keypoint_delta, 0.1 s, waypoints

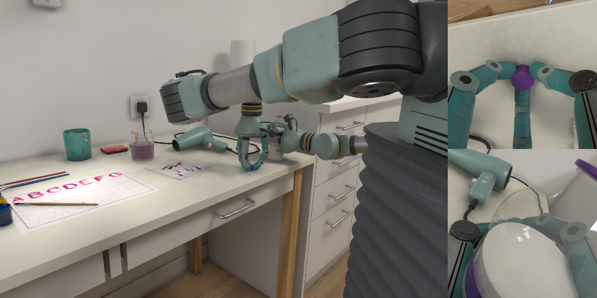R 135 239 1048, -78 0 62, 62 0 78, 0, tips 0 -6 141, 5 2 141, -4 3 140. L 80 293 882, 0 100 0, -41 0 -91, 19, tips 0 17 147, 14 -8 147, -16 -9 147. Camera 309, 0 27 96, 100 -1 0

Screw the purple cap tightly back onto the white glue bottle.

R501503500470499462527499536t500529477i463481458m534478460 L500500500506500514493500485t500485491i480511487m520511487
